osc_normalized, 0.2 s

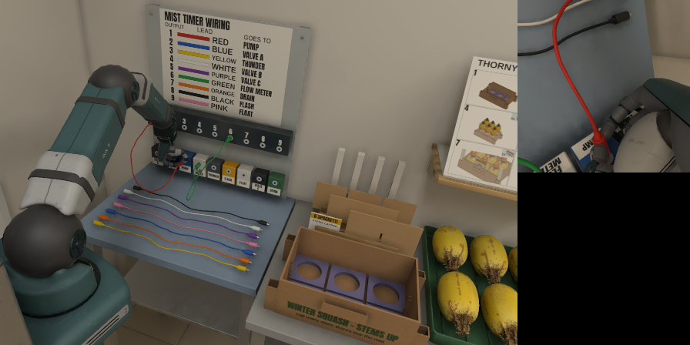R 711 265 82, 64 -36 -68, -19 79 -59, 3, tips 18 33 107, 19 57 108, 7 45 62. Camera -190 -500 779, 76 39 -52, 50 -86 9

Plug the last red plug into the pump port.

[0.021, 0.006, 0.001, -0.004, 0.002, -0.002, 1.00, 0.000, 0.000, 0.000, 0.000, 0.000, 0.000, 0.000, 0.000, 0.000]
